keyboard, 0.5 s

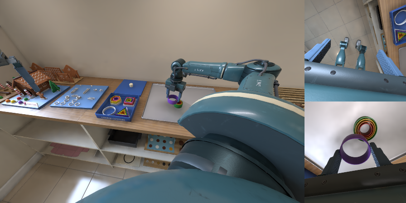R 136 405 518, 0 100 0, 84 0 -55, 67. L -385 160 211, 0 100 0, 70 0 72, 110. Base. Head -46 40. Camera 482, 0 64 77, 100 0 0

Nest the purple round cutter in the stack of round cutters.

R> d39 f7 w7 e3 x4
